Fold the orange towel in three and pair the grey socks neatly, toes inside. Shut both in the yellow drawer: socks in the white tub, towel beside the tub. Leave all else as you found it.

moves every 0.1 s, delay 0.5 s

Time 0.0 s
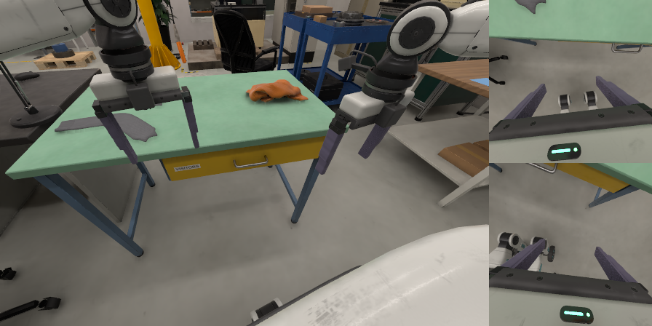C545 R561578329500600500592500539128e620507283 L454570329500600500592500539128e412513268 E477545

hold
R500498500 L500498500
R500494500e500494500 L500494500e500494500
R500489500e500488500 L500489500e500488500
R500484500e500483500 L500484500e500483500
R500480500e500481500 L500480500e500481500
R500475500e500478499 L500475500e501478500
R500476500e500478499 L500476500e501478500
R500479500e500480500 L500479500e500480500
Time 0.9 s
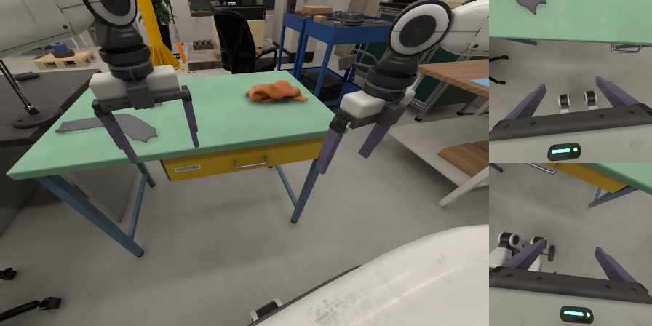C545 R561578329500600500592500539128e620508283 L454569329500600500592500539128e412514268 E477545

R500481500e500481500 L500481500e500481500
R500482500e500481500 L500482500e500481500
R500481500e500481500 L500481500e500481500
R500481500e500481500 L500481500e500481500
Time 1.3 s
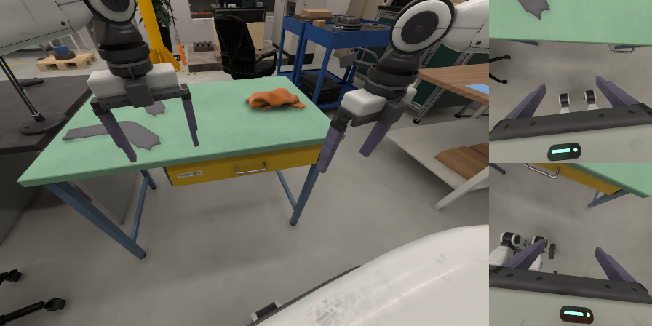C545 R561576329500600500592500539128e620508283 L454568329500600500592500539128e412514268 E477545

R500481500e500481500 L500480500e500481500
R500481500e500481500 L500481500e500481500
R500480500e500481500 L500481500e500481500
R500482500e500481500 L500482500e500481500
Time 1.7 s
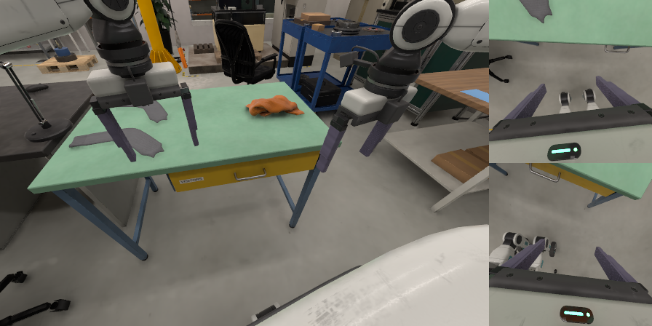C545 R561576329500600500592500539128e620507283 L454568329500600500592500539128e412513268 E477545

R500482500e500481500 L500481500e500481500
R500481500e500481500 L500481500e500481500
R500481500e500481501 L500482500e500481500
R500481500e500480500 L500481500e500480500
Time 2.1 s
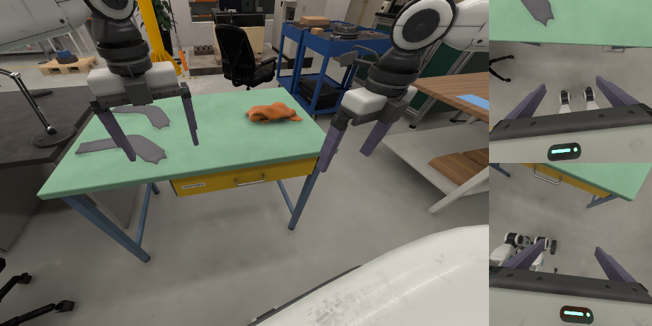C545 R561576329500600500592500539128e620507283 L454568329500600500592500539128e412513268 E477545

R500481500e500480500 L500480500e500481500
R500481500e500481500 L500481500e500481500
R500483500e500482501 L500483500e499482500
R500487500e501483501 L500487500e499483500
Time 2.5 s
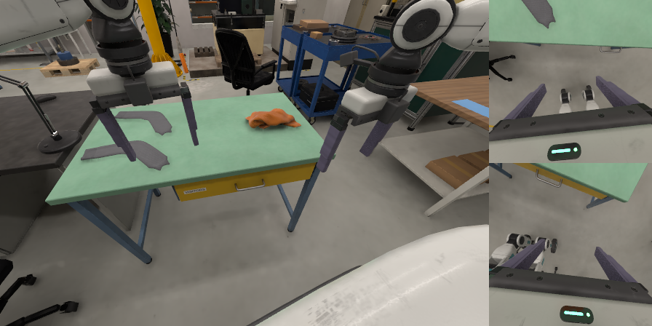C545 R561576329500600500592500539128e620507283 L454568329500600500592500539128e412513268 E477545

R500492500e500489501 L500492500e499489500
hold
hold
hold
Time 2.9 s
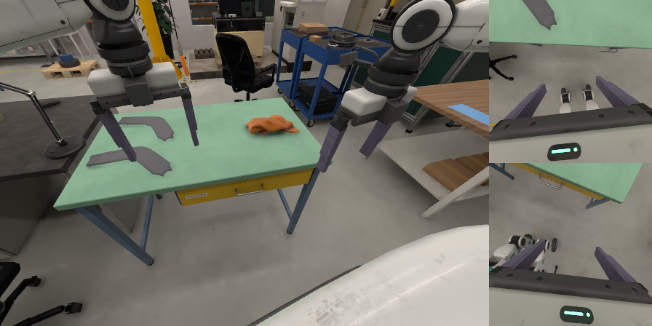C545 R561576329500600500592500539128e620507283 L454568329500600500592500539128e412513268 E477545

hold
hold
R499500502501500500500
R498501505502499501500
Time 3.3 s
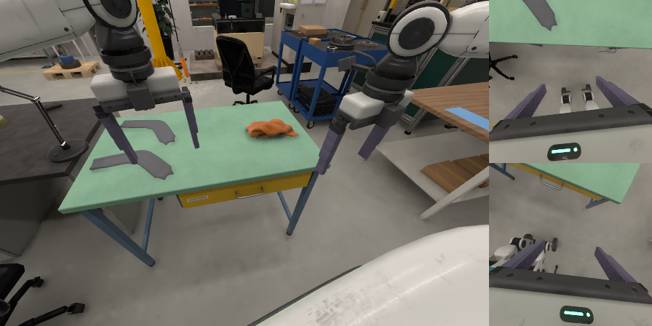C545 R561578329500600500592500539128e620507283 L454570329500600500592500539128e412513268 E477545

R496502508504497503500
R494503513507496504500e504504497
R492503517509494504500e504502496
R489502521511493505500e504506497
R487501524513491506500e505510497
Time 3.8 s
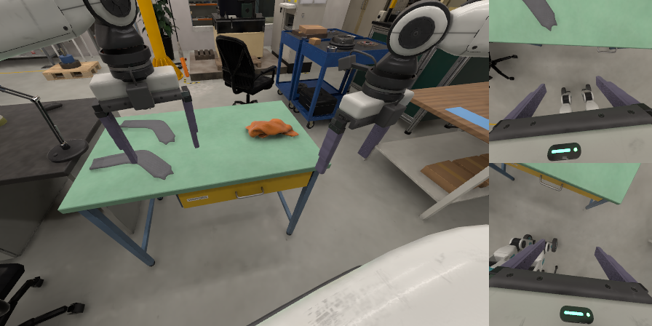C545 R560578329500600501592500539128e620507283 L454570329500600500592500539128e412513268 E477545

R484499527516490507500e506511496
R481496530518488507500e507512496
R478492532521486507500e505513497
R475488533523485507500e506514496
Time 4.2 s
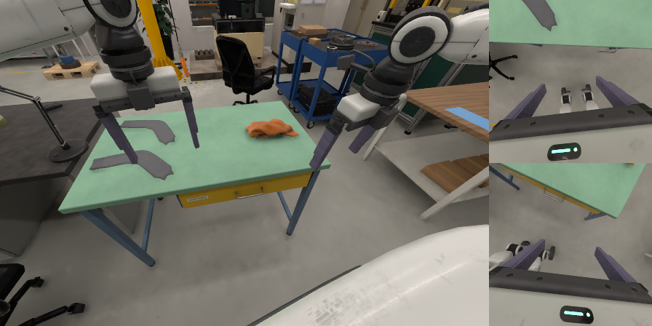C545 R557579336493599512589501546128e622509282 L454570329500600500592500539128e412513268 E477545

R473483533525484507500e505514497
R470478531527483506500e505515498
R468473528529481505500e504515499
R466470522530480504500e503515500
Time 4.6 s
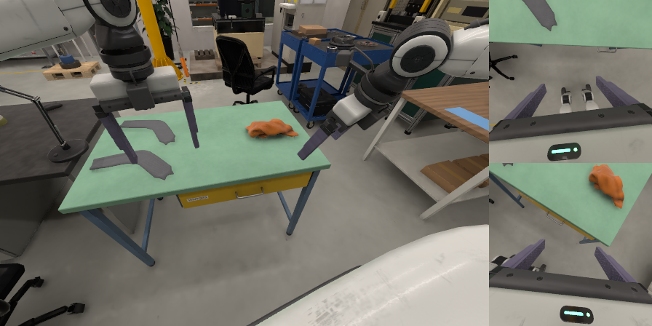C545 R550579348479592534580495560128e624513281 L454570329500600500592500539128e412513268 E477545

R466468515531480503500
R466468507531480503500
R465469497531479502500
R464471487530478500500
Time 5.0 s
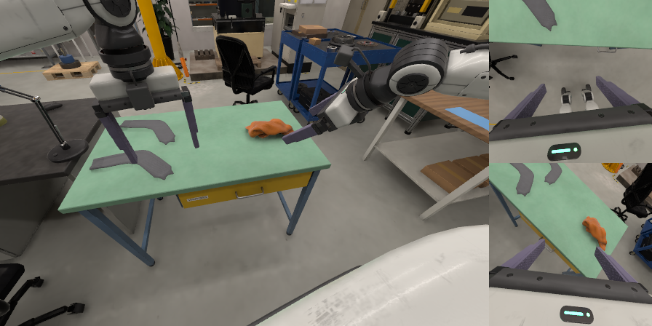C545 R537570362459570559563475573128e626519280 L454570329500600500592500539128e412513268 E477545

R464473477530476499500
R464476468530475499500
R465480459529473499500
R467484451529472499500
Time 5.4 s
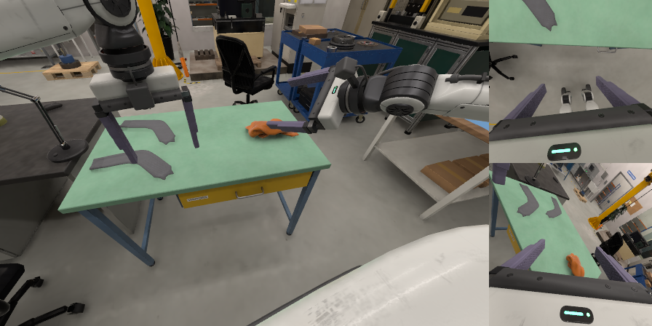C545 R522556367437537568542443570128e627525280 L454570329500600500592500539128e412513268 E477545

R470490444528471498500
R474496439528470497500e495521511
R479505439527470496500e493519513
R485512441527470494500e491514516
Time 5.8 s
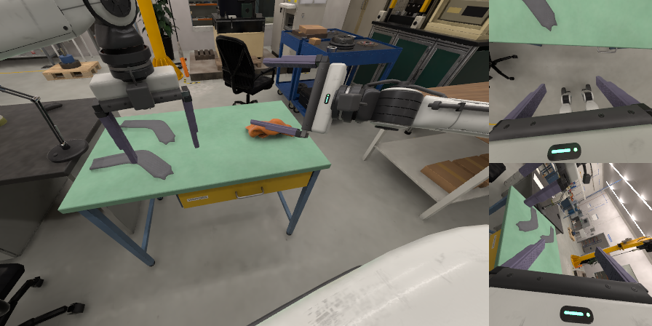C545 R506545355414510550517414548128e627531281 L454570329500600500592500539128e412513268 E477545

R491522444527470491500e489510518
R498532451526472487500e487507519
R505540461525474484500e486507519
R511546471524475482500e485505520
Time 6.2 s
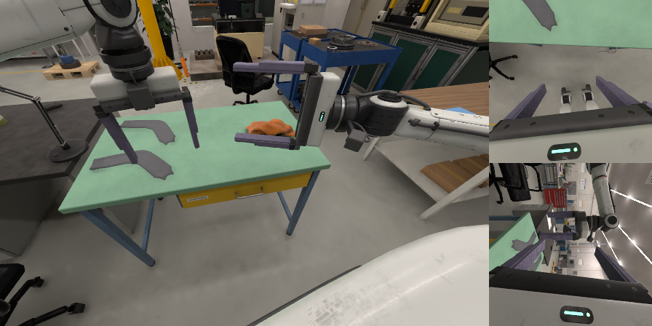C545 R494542330401501510500400510128e626539284 L454570329500600500592500539128e412513268 E477545

R517549482523477480500e485499520
R523548493523480478500e485495519
R529545504522483477500e485494517
R532539514521486476500e486491516
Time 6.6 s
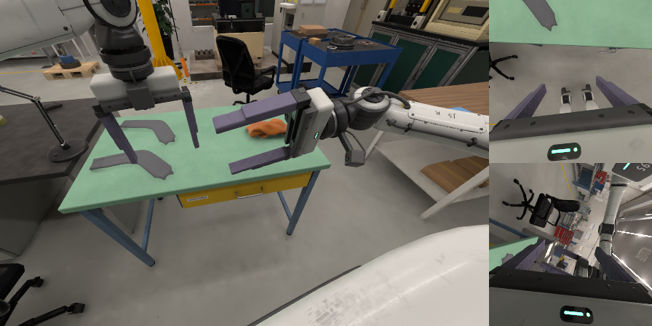C545 R491553307407521471489406467128e621543291 L454570329500600500592500539128e412513268 E477545

R534532521520489476500e488489514
R534524525518492477500e489490512
R533517528516495479500e490491510
R532511529515497481500e491490508
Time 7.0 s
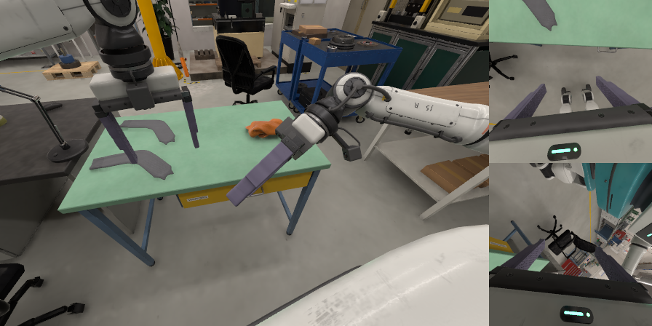C545 R499575301432560458480430431128e615543300 L454570329500600500592500539128e412513268 E477545

R529505527514498483500e492491508
R526501525513499485500e493491505
R522498522511499487500e493490505
R518496518508500489500
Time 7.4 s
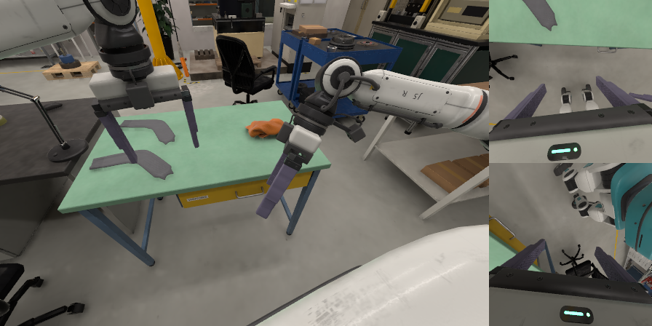C545 R514587310465589472473461412128e610539306 L454569329500600500592500539128e412513268 E477545

R514496514506501492500
R510498510505500495500
R505499505503500497500
hold
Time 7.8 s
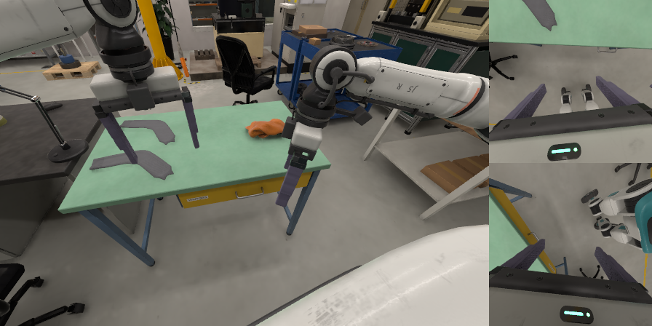C545 R527590322489599491469488406128e607535308 L454570329500600500592500539128e412513268 E477545

hold
hold
L488504487500500500460
L476509473500500500460
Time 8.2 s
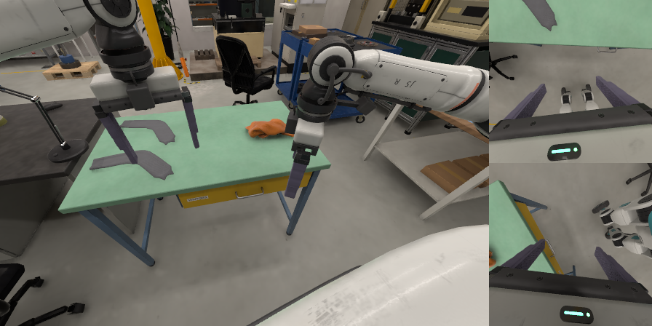C545 R532588328499600500468500405128e605533310 L454570329500600500592500539128e412513268 E477545

L471511468500500500460
L471510468500500500460
L473510469499500500460e468504472
L473510469499500500462e471504471
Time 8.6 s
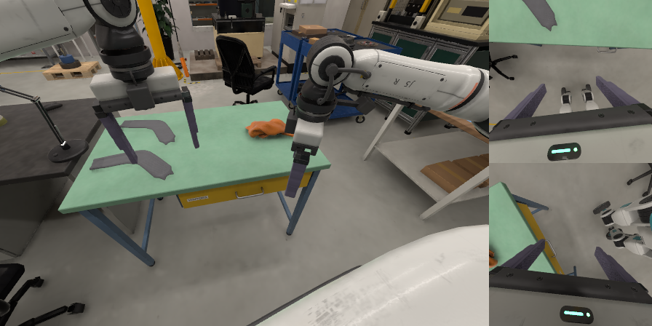C545 R532588328500600500467500405128e604533310 L453570329500600500592500539128e412513268 E477545

L472510468e472507470
L471510468e474506468
L472510469
L472510469
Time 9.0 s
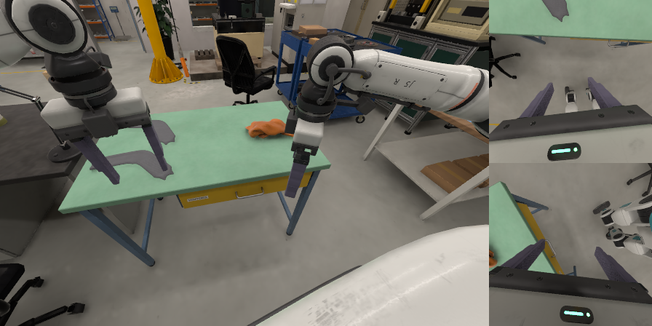C545 R532588328500600500467500405128e605532310 L440575315500600501592500539088e396516258 E477545

L472510469
L472510469
L472510469
L472510469
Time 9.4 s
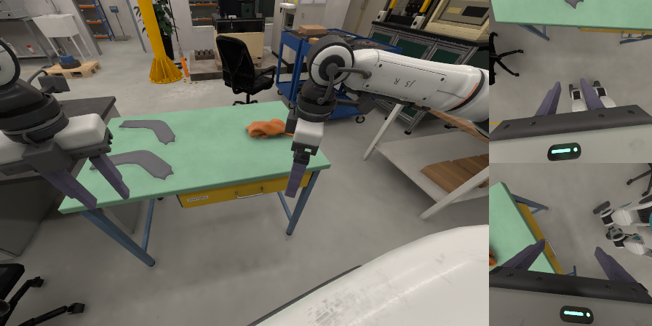C545 R532588328500600500467500405128e605532310 L428579301500600501592500539050e383518244 E477545

L472510469
L474509471
L485506482
L496502494
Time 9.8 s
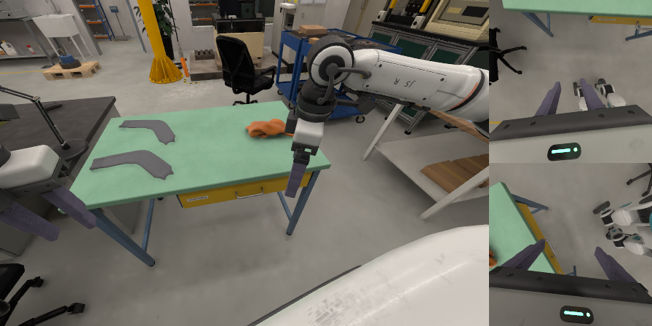C545 R532588328500600500467500405128e605533310 L415584287500600501592500539050e374522227 E477545

hold
hold
hold
B500500494
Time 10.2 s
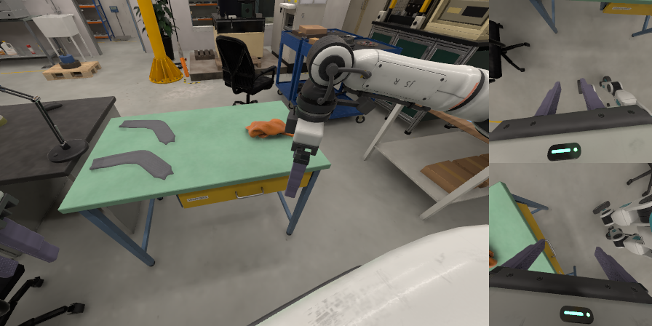C545 R532588328500600500467500405128e605533310 L404588274500600501592500539050e369527209 E477545

B501500484
B501500472
R501500500 L500500501 B502500462
B502500452
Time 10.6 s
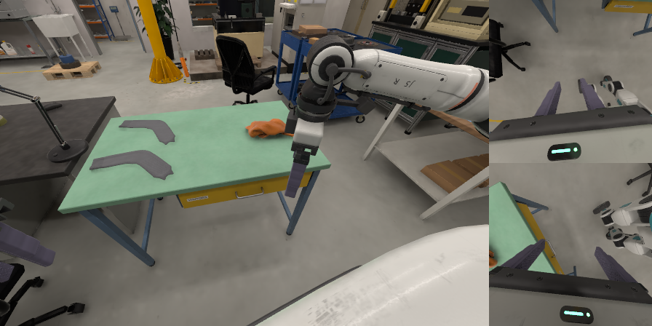C545 R532588328500600500467500405128e605533310 L404588274500600500592500539050e369528208 E477545

R501500500 L501500501 B503500444
B503500436
R501500500 B503500431
B503500427
